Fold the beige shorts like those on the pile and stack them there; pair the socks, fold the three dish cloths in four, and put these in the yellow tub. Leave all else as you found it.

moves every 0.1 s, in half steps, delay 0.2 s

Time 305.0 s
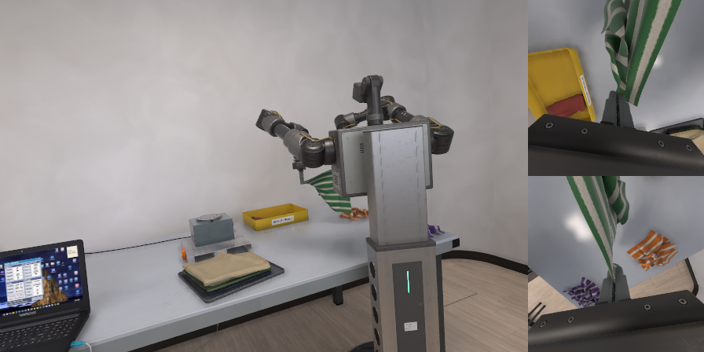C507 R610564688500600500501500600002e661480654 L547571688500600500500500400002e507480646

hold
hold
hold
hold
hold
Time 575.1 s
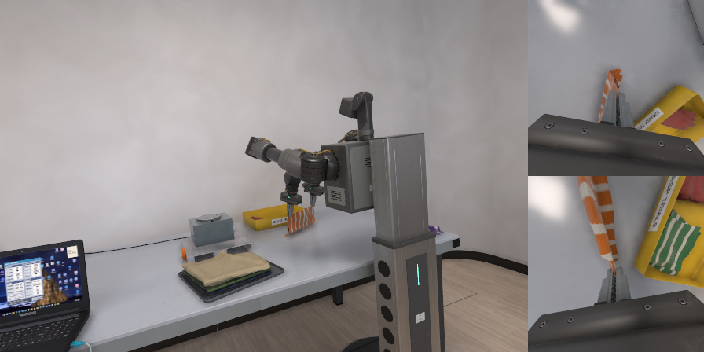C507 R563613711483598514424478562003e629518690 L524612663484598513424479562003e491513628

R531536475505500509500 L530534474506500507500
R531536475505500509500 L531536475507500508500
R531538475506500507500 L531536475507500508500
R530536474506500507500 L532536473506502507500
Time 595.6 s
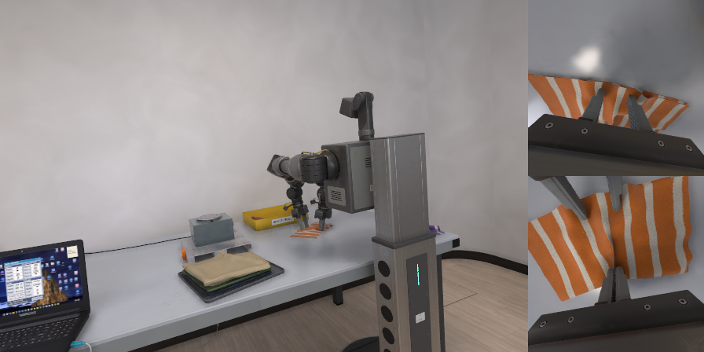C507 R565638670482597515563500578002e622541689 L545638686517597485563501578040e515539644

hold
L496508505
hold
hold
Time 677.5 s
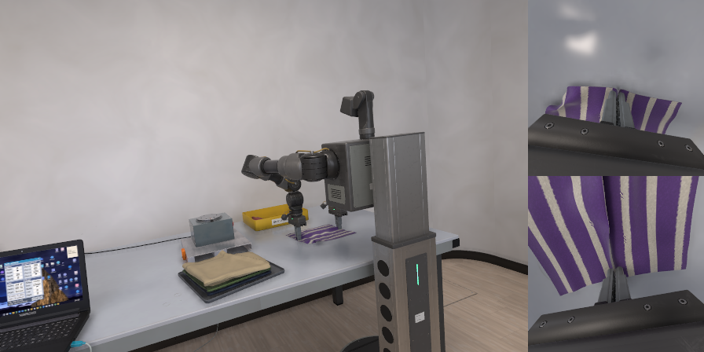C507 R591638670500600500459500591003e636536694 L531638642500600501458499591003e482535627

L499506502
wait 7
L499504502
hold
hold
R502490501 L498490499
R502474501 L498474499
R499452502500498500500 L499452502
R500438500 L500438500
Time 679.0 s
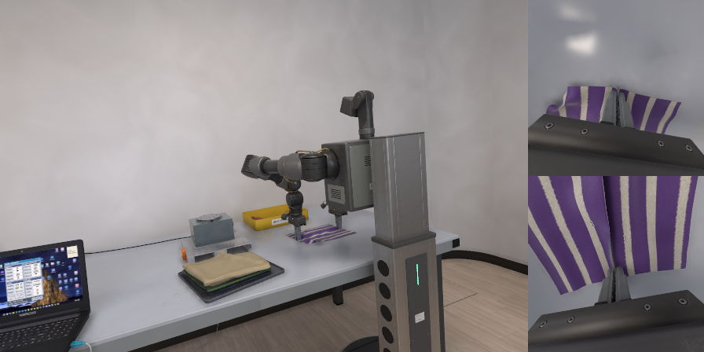C507 R591637670500600500459500591003e636535694 L530637642500600501458500591003e482534627

R501430498 L501430498
R501430498 L500430500
R500430500 L500430500497500501500e501438489
R499432502e508440493 L500432500e501438487
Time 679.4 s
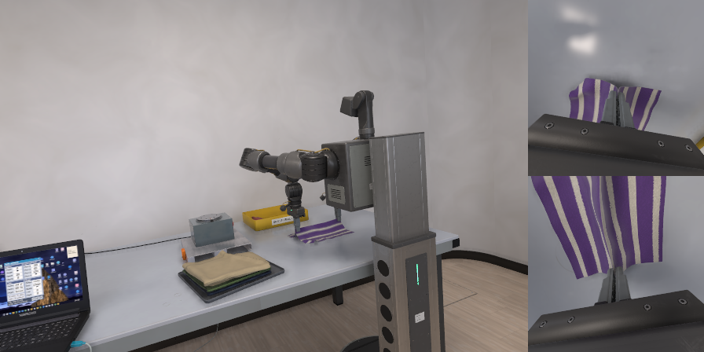C507 R591625670500600500458500591003e638527694 L530625642500600501458499591003e481526626

R497434505501498498500 L499434502500498500500e501440483
R494438513503494499500 L497438507502494501500e498448481
R484442526502492501500 L491442514502492501500
R476448542504490502500 L485448522504490502500
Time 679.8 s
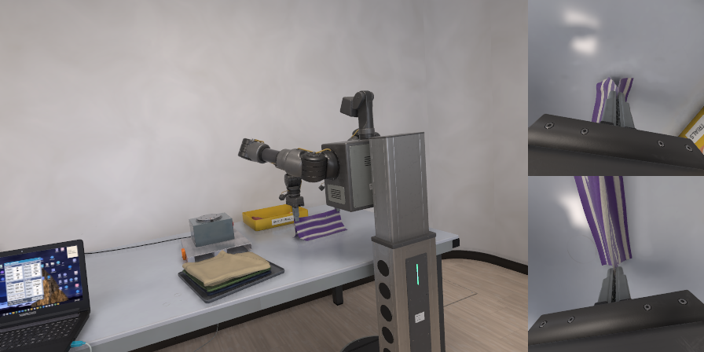C507 R591611671500600501457499590003e640515693 L530611643500600501457499590003e481513623

R471460553504490502500 L483460527504488502500
R468472556504488502500 L484470530504488502500
R468482556504488502500 L485482528503488503500
R467488557504486502500 L482488529503486503500
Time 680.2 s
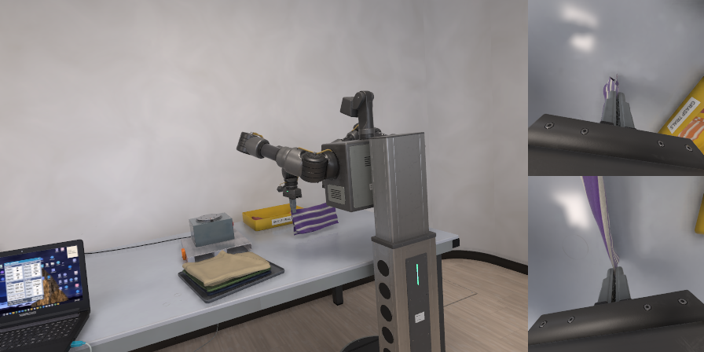C507 R586601680499600503451497587003e641507691 L527601647499600503451497587003e480506619

R465490561505486504500 L481492531503486503500
R463492560505486504500 L482492534505486503500
R463494560505486503500e474496490 L483494532505486503500
R461496559504484502500e466500488 L485496533504484502500
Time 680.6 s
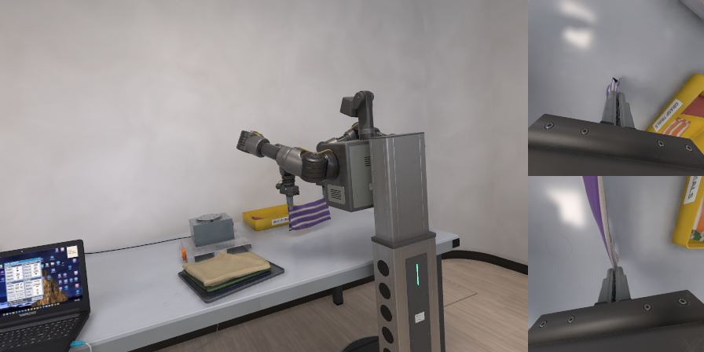C507 R579599691497600505443494582003e638506690 L524599653496600505443494582003e481504619

R463498560503484503500e469504490 L483500532503484503500
R461502559505486504500 L484502534503486503500
R463504560505486504500 L484504534505486504500
R462506557505486504500 L487504533505486504500
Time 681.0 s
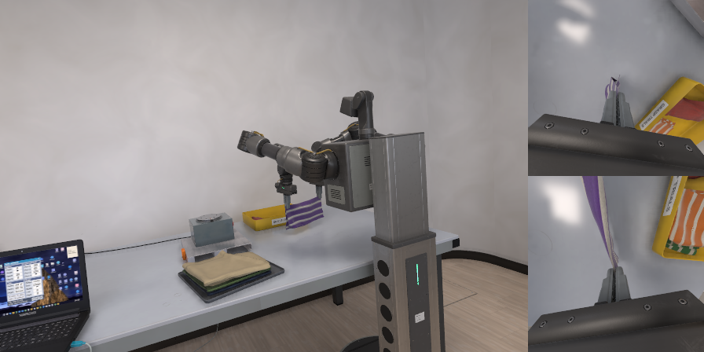C507 R570598705494600507434491574003e631507687 L520598661494600507434491575003e482504620

R460508557505486504500 L485508533503486503500
R463510556505486503500 L485508533504486502500e515506516
R470510546504488502500 L487510527504488502500
R479506532503492503500 L493506519504492502500
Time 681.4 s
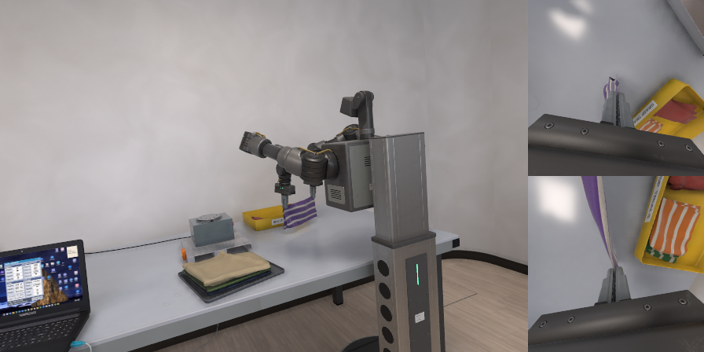C507 R563600715491599508428488568003e625510685 L517600667491599508428488568003e484505622

R489504515 L498504508
R497500505
hold
hold
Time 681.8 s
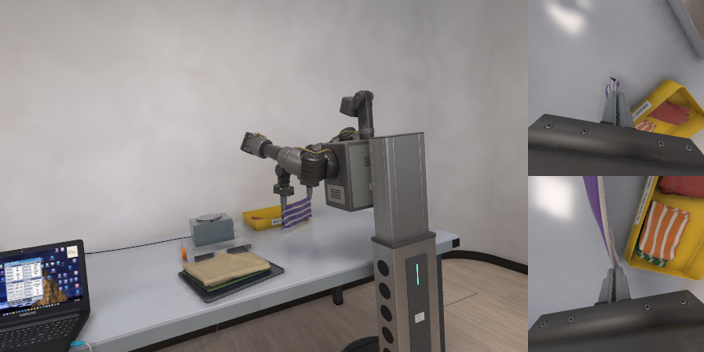C507 R559601721489599509425486564003e619514683 L516601670490599509425486565003e485506624

hold
hold
hold
hold
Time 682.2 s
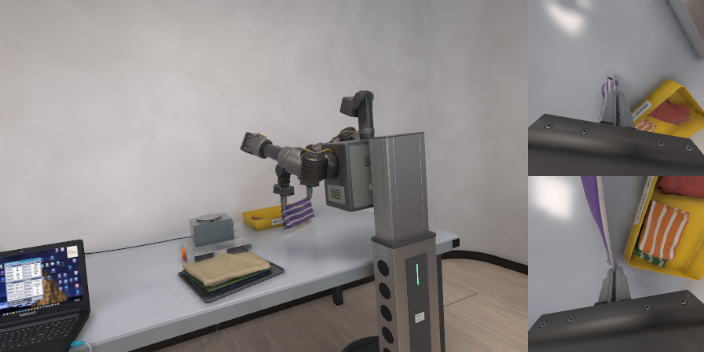C507 R559601721489599509425486564003e619514683 L516601670490599509425486565003e485506624

hold
hold
hold
hold
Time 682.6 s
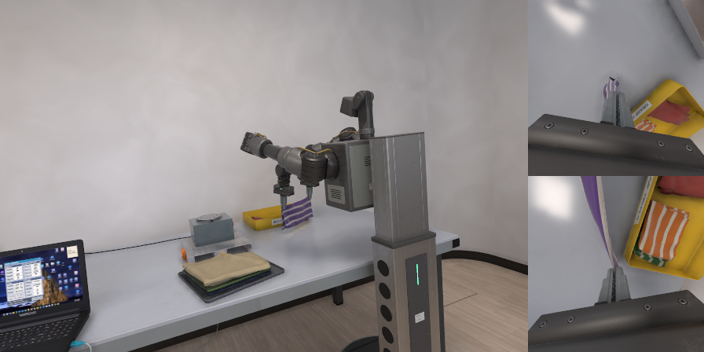C507 R560601721489599509425486564003e619514683 L516601670490599509425486565003e485506624

hold
hold
hold
hold
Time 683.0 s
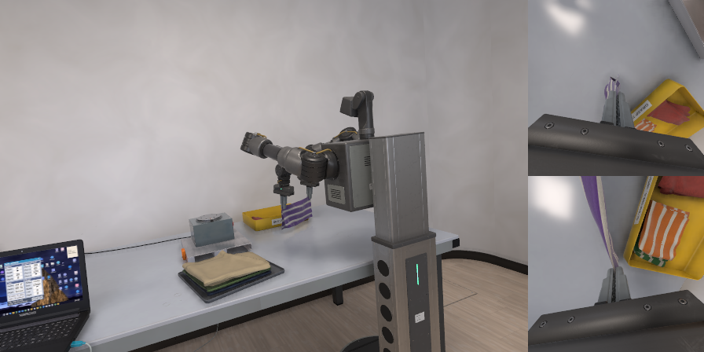C507 R560601721489599509425486564003e619514683 L516601670490599509425486565003e485506624

hold
hold
hold
hold
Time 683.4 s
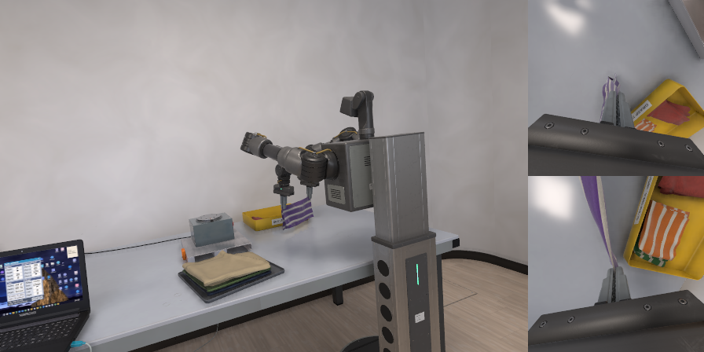C507 R560601721489599509425486565003e619514683 L516601670490599509425486565003e485506624

hold
hold
hold
hold
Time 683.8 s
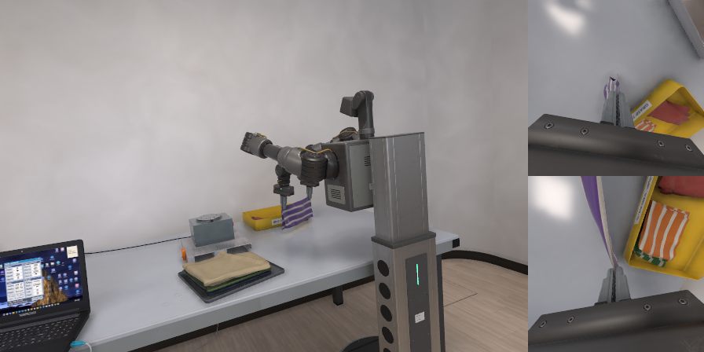C507 R560601721489599509425486565003e619514683 L516601670490599509425486565003e485506624

hold
hold
hold
hold
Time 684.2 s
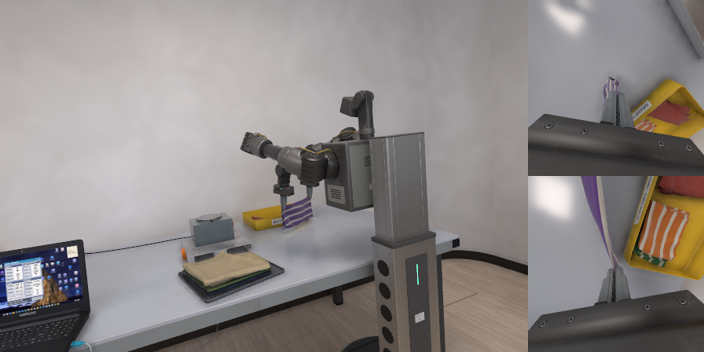C507 R560601721489599509425486564003e619514683 L516601670490599509425486565003e485506624

hold
R504510495 L504510495
R511522490502500501500 L510522492501498503500
R519536482504500502500 L520534485502498505500
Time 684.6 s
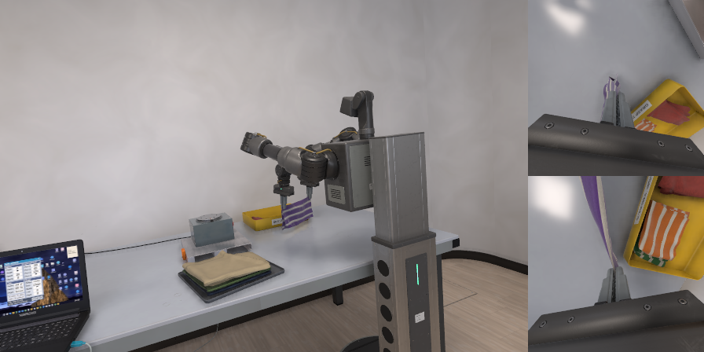C507 R560601721489599509425486564003e619514683 L516601670490599509425486565003e485506624

R525542479503500503500 L524540480504500506500
R529544476504500506500 L529544476505500504500
R529540476504500506500 L530542474505500504500
R531538472506498507500e545508521 L531540472506500507500
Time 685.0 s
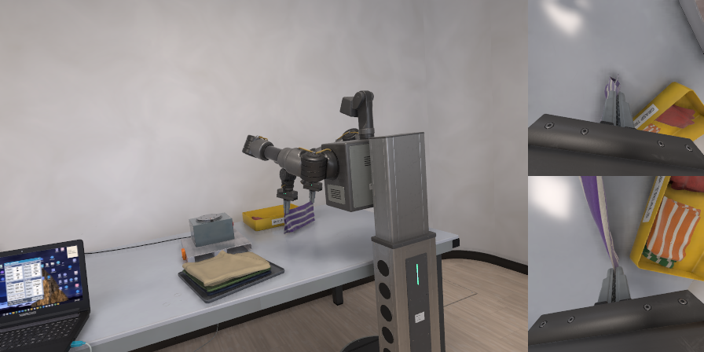C507 R564608717488599511425484564003e624516687 L520608667487599511425483564003e486510627

R533538471506498507500 L531538470506500507500
R536536470506500507500 L533536471506500507500
R535536472507500508500 L533536471507500508500e540524532
R532536473507500508500 L532536473507500508500e550522534
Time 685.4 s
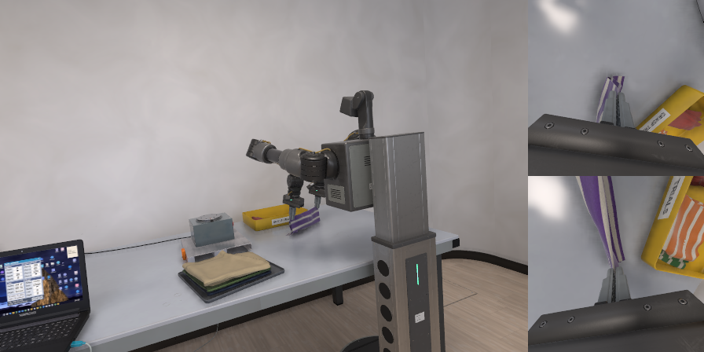C507 R570616712483597515426478563003e634518691 L526616661483597515426477563003e490515631

R532538473507500508500 L533538471507500508500
R531538470507500510500 L533538471507500508500
R533536471507500510500 L533538471507500510500
R533536471507500510500 L533538471507500510500e575528537
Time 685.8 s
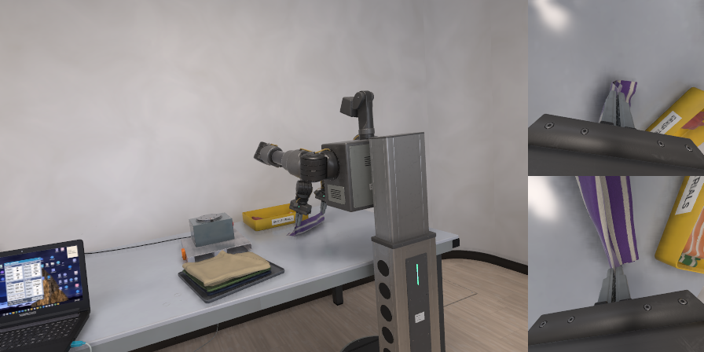C507 R576624706478595520427470562003e642523694 L533624656477595519427470562003e499520638

R533538471507500508500 L532536473507500508500e591516536
R533536471506500507500 L533534471507500508500
R533534471504500506500 L533532471506500507500
R527526475505500504500 L527526475
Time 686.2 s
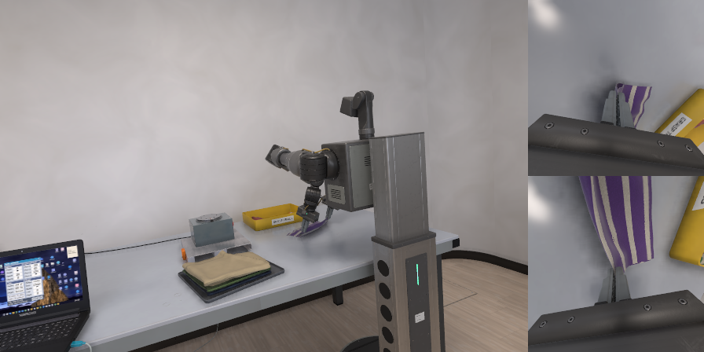C507 R583631701472593524429463560003e650528697 L539631650472593524429463560003e514526645

R519518482 L519518482501500503500
R509508491
Re508510502
R501500498 L500500500
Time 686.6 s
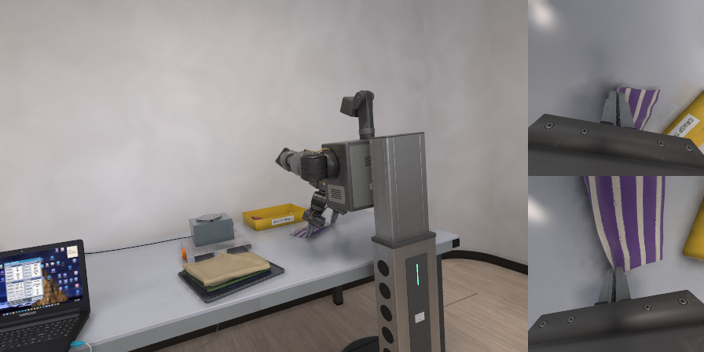C507 R588636696470591527430460559003e654533698 L545636646469591526431460560003e526532649

hold
hold
hold
R500498500500500500517 L500498500500500500517
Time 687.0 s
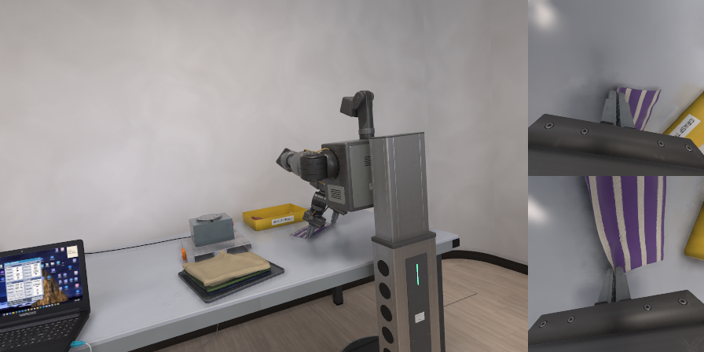C507 R588636696470592526430460559003e655535698 L545636646469591526431460559003e527532649

hold
hold
hold
hold
hold
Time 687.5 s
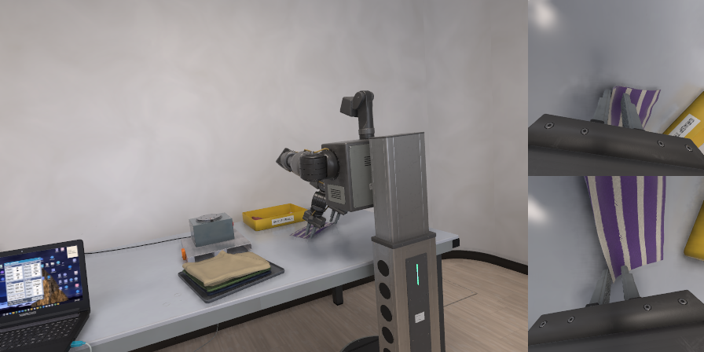C507 R588636696470592526430460559020e656535698 L545636646469591526431460559020e527532649

R504492495 L504492495e519486502
R510482493 L510480489e530472503
R511468490 L512468488501500498500e520464500
R509460491496500498500 L510460489498500495500e495458496
R502456496491500491500 L503458495492500490500
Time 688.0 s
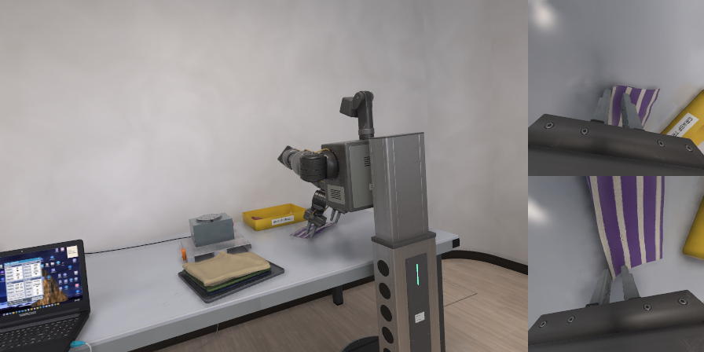C507 R589634695470592527430460559020e656533698 L546634644469591526431460560020e530530650

R495458502486500483500 L496458500485500484500
R491466505486500483500 L493466506486500483500
R493476506491500487500 L493476506491500487500
R498486504494500493500 L496486505
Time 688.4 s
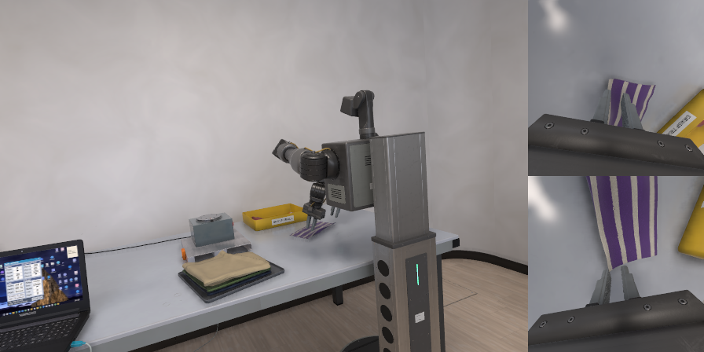C507 R590625695476595520428469562020e655525697 L546625644476595520428469562020e523520647

L501494503
hold
hold
hold
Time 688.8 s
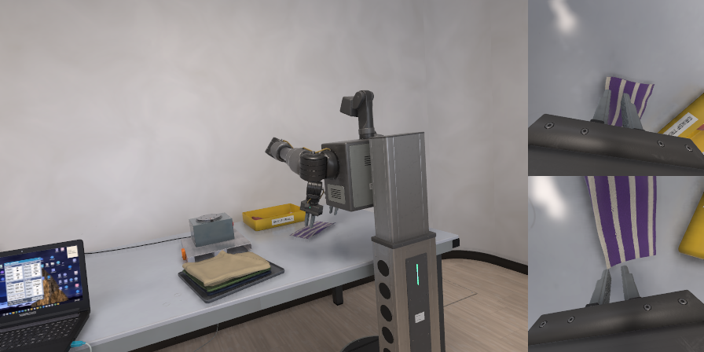C507 R589623695480597517427474563020e652521696 L546623644480596518427473562020e515517644

R498500499
R501500498500500500536 L499500502498502499540
R503498495496506500500 L492498507497508497540
R504496491492514498500 L481496518494514493540
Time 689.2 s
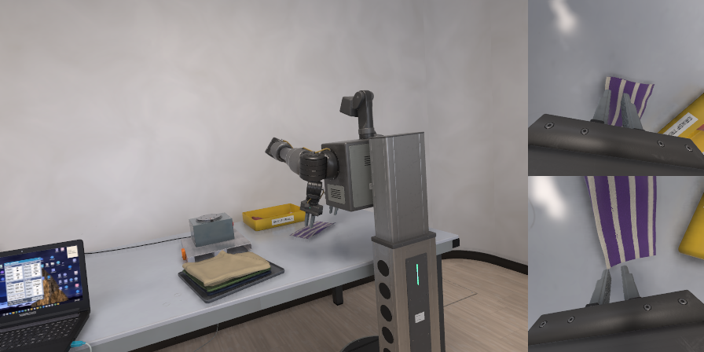C507 R589623695481597517427474563020e652522696 L545623645480597517427474563020e514517644

R507492485488522497500 L469492528493522490540
R507490481487528494500 L464492534490528489540
R508490477485530495500 L464490539488532488540
R508490477485530495500 L470490541489532486529
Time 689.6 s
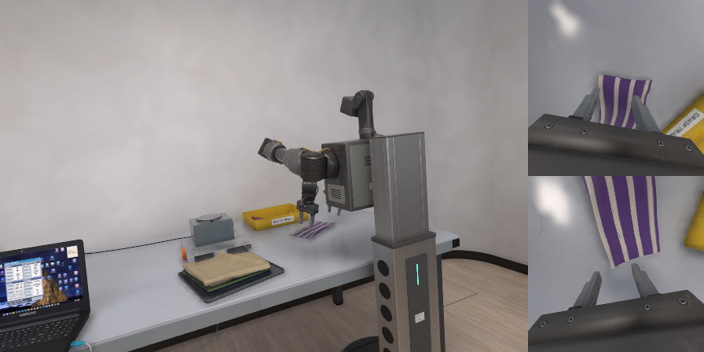C507 R590622693483598513434479572056e652521696 L541622649487598515433480572064e505516640

R510492478483530494500 L476490542491532487500
R508494477483530494500 L479494541491532487500
R506496477483530494500 L483496541491534487500
R506498474485530495500 L486496540491534487500
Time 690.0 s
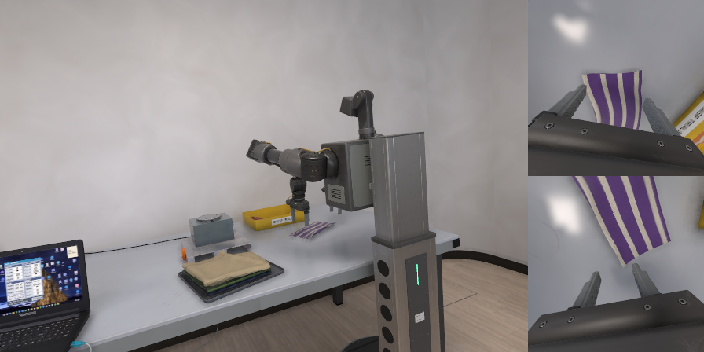C507 R592620689489599505450490586056e651521696 L535620657498600509450491586100e491516632

R501498474489532499500 L492498540492534490500
R497498472495534502500 L495500544497534492500
R492500470496536505500 L502500547500534496500
R482500467497536505500e488504497 L506498549500536496500
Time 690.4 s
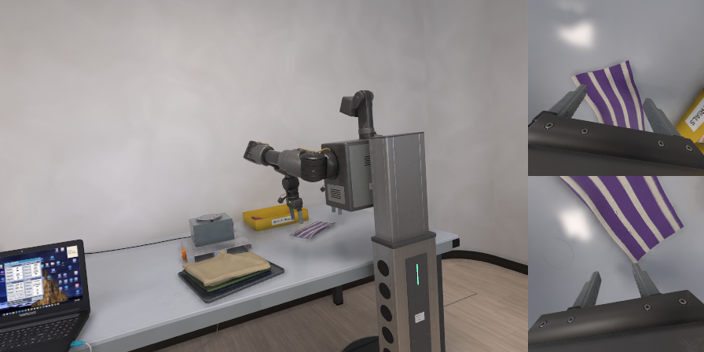C507 R593619684491600498470499595056e651522696 L533620665508600502471501596100e487517630

R476500467499536506500 L509500546501536494500e531500519
R471498467500536504500 L509500546503536495500e533498520
R467496471500536504500 L511498543503536495500e533494520
R465500475500536504500 L515500538502536496500
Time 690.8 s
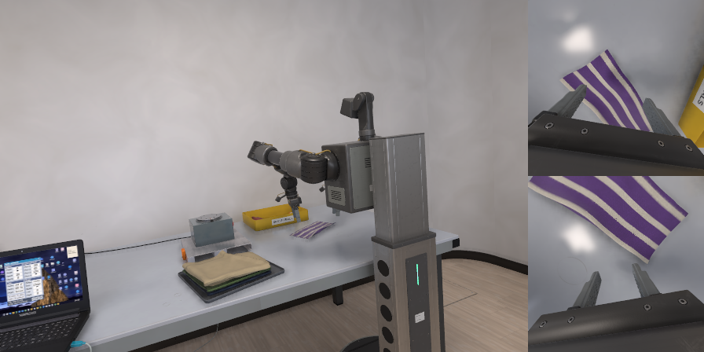C507 R589619677487599500495499600056e649523696 L534620675512599499496502600100e492518633

R466502484499536506500 L515502534500536496500
R467504491499534506500 L517502530500536496500
R467506496500534504500 L517506525498536495500e530518521
R465508495502536505500 L520508524498534495500e532524521
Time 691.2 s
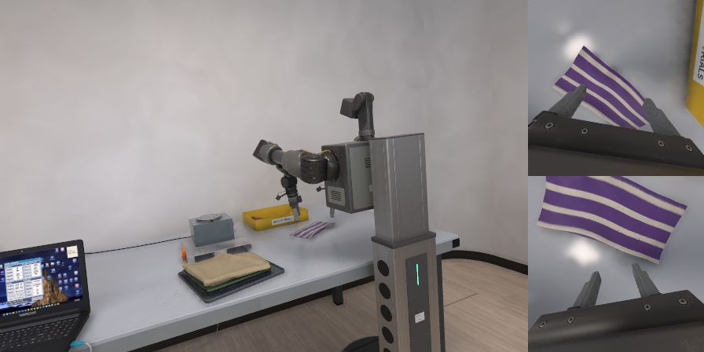C507 R582619673485599503521500598056e643525695 L537620682515599496521501598100e499518637

R463512494502536505500 L521512521498534495500
R461516493502536505500 L522516519498536495500
R460516497503536503500 L525516518500536496500
R461516499505534504500 L526518516500534496500e542526519
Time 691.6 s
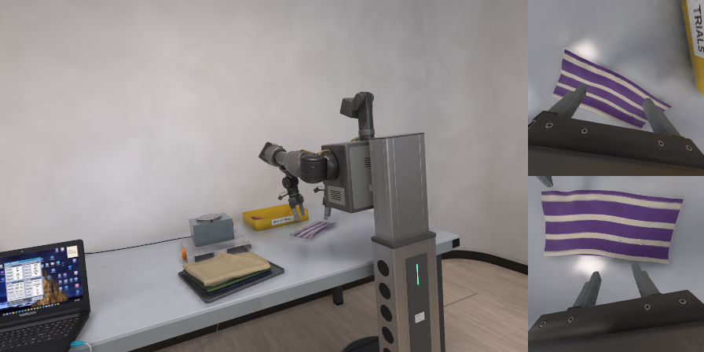C507 R575622672483598508544500590056e636527693 L541622687517598490545501589100e506522641

R468514498503528503500 L522514510499528497500e533526515
R477510498501520503500 L515512507499520497500e528518511
R489504499501510503500
L503502499500504500500
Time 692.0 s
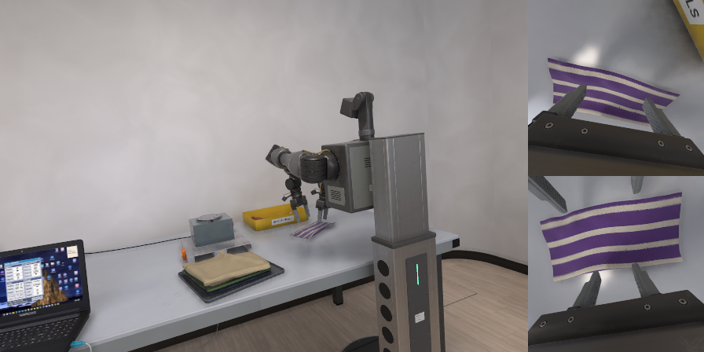C507 R568625672483598514563500578056e628531690 L545625690517597486563500577100e514526645

L501498498
R500500500500500500500 L500498500500500500500
hold
R500504500 L500506500
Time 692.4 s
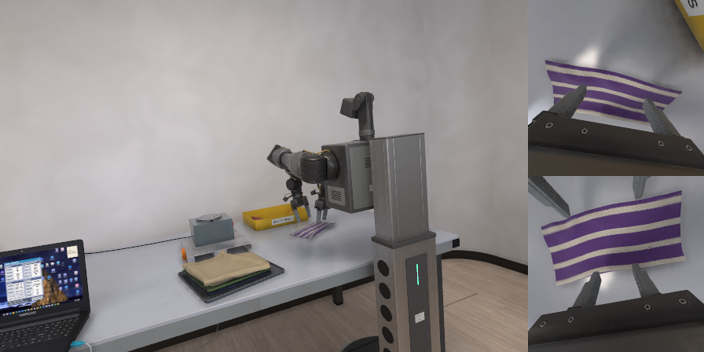C507 R567625671482597515565500576056e626532690 L546625690517597485566500575100e516527646

R500512500500502500500 L503514497
R497524501 L506524496
R497534501500504500500 L506530496
R497538501501504498500e488524497 L506536496500498500500
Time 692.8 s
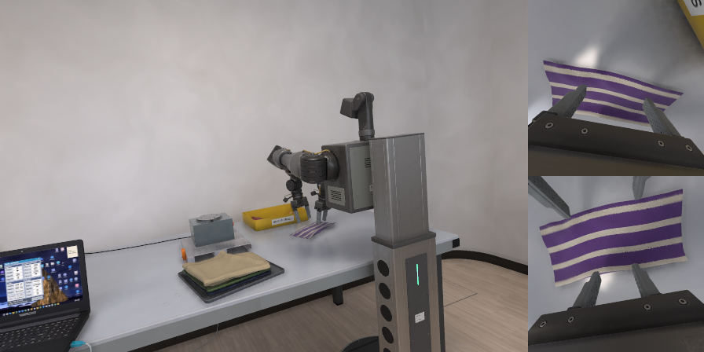C507 R567627672482597515566500575056e626533690 L546627690517597485565500576100e516527646

R497538501501504498500e489524495 L509538495e502538501
R497534501e493522497 L508534497e501540503
R500528500500502500500 L506528496
R500516500 L503516499
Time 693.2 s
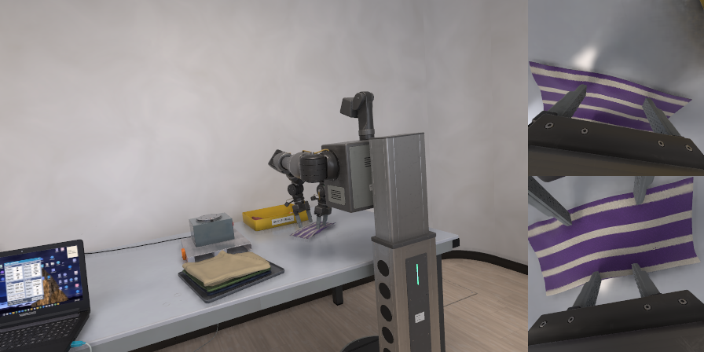C507 R566634672484597515567500574056e624538689 L548634689518597485565500576100e517533647

R500508500500502500500
hold
R500498500
hold
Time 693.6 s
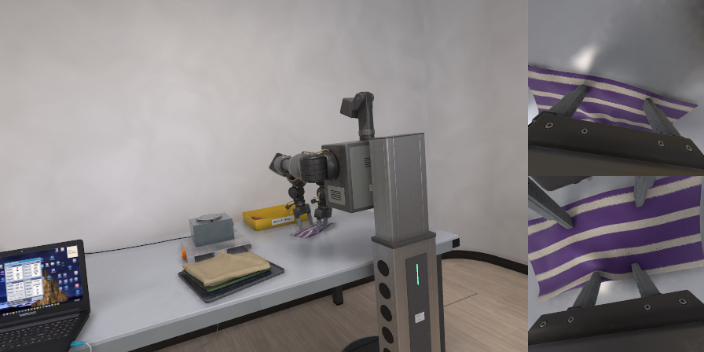C507 R566637672484598515568500573056e624541688 L548637689518597485565500576100e517537647

hold
hold
hold
R502500501
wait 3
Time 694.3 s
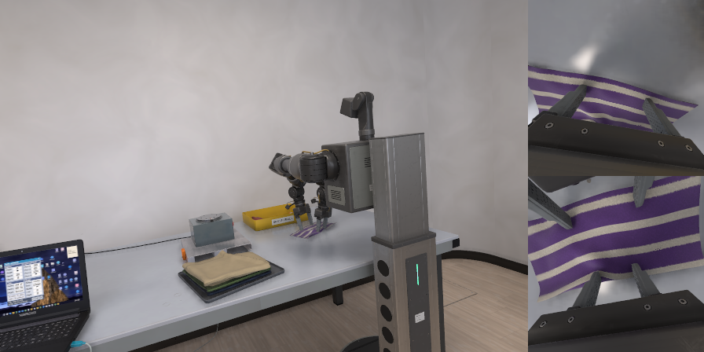C507 R566637672484597515568500573056e624541688 L548637689518597485565500576100e517537647

L501502498
R500502500 L501504498
R499506502 L503508499
R499506502 L503508499
R498506499 L503510499
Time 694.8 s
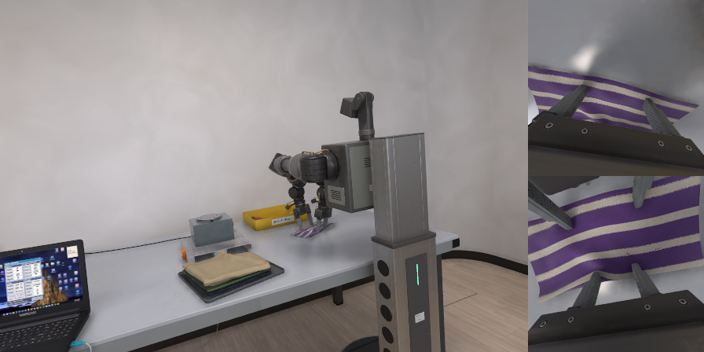C507 R566637672484597515568500573056e624541688 L548638689518597485565500576100e517537647

R498506499 L501510498
R499506502 L501508498500500500500
hold
R499508502
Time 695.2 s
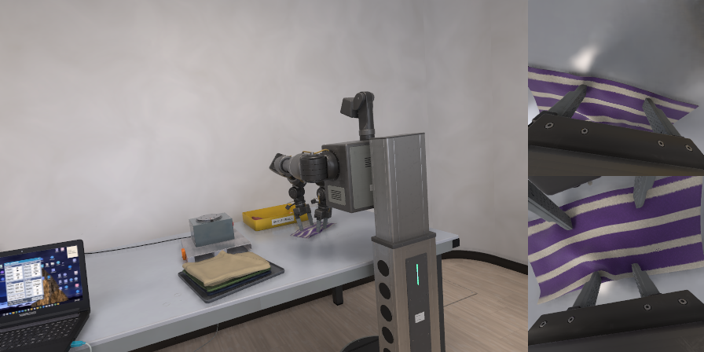C507 R566638672484597516568499573056e624542688 L548638689517597486565500576100e517538647

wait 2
R499506502500500500490 L501510498498500499490
R500506500500500500490 L501510498498500499490
R499508502500500500490 L501508498500500500490
R499508502498500499490 L501508498500500500490
